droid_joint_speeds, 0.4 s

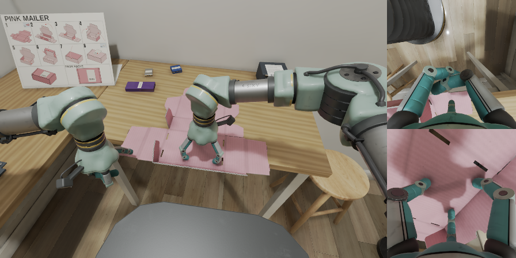R joints 91 6 -105 90 -115 89 58, 465 36 817, -1 0 -100, -100 1 1, 89, tips 0 -52 147, 45 26 146, -45 26 147. L joints 70 62 -75 136 -134 124 138, 304 281 850, -17 4 -98, -30 95 9, 88, tips 0 -29 102, -12 8 121, -97 -56 127. Torso joints 306. Base. Head 8 48. Camera 102 13 1339, 66 9 -75, 14 -99 0

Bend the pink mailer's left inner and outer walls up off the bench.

[0.00, 0.00, 0.00, 0.00, 0.00, 0.00, 0.00, 0.37, 0.000, -0.003, -0.003, 0.000, 0.000, 0.000, 0.000, 0.000, 0.000, -0.44, -0.13, -0.03, -0.03, -0.40, -0.27, 0.64, 0.38, 0.000, 0.000, 0.000, 0.000, 0.000, 0.000, 0.000, 0.000, 0.000, 0.000, 0.000, 0.000, 0.000, 0.00, 0.00]
